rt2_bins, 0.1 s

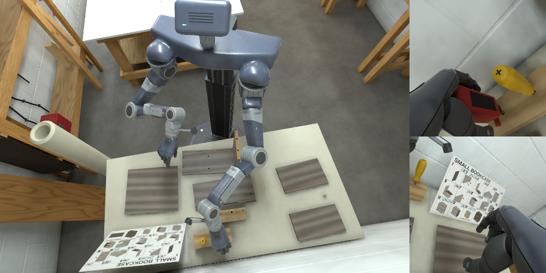R 448 -62 1045, 29 0 -96, 96 -1 29, 33, tips 16 14 125, 15 79 125, 7 44 74, -10 40 66, -22 40 59. L 694 268 938, -9 16 -98, -87 -49 0, 64, tips 15 -7 124, 21 -85 126, 4 -87 125, -12 -87 121, -27 -86 109. Base. Camera 650 270 2031, -35 -21 -91, -35 93 -8

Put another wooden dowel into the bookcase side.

0 128 128 128 128 128 128 169 128 128 128 128 128 128 128 128 128 128 128 128 128 128 128 128 128 129 128 128 128 89 128 128 128 128 128 128 128 128 128 128 129 128 128 128 128 128 128 128
